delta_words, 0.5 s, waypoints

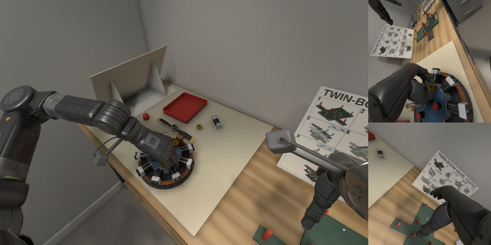R 220 323 131, 0 100 0, 67 0 74, 96, tips 15 -12 123, 21 106 124, 4 106 125, -13 107 122, -28 104 102. L -103 460 309, 3 97 23, -93 -5 36, 17, tips 14 -30 124, 24 -62 125, 6 -63 125, -9 -40 63, -21 -39 57. Base. Camera 1398, -5 68 73, 100 8 0

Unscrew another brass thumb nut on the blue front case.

R right 0 L right 1 up 1 tipaway 1 ccw 52 tipright 3 close 15t504487497i498508498m499507497r500500495l500499496 B500500500
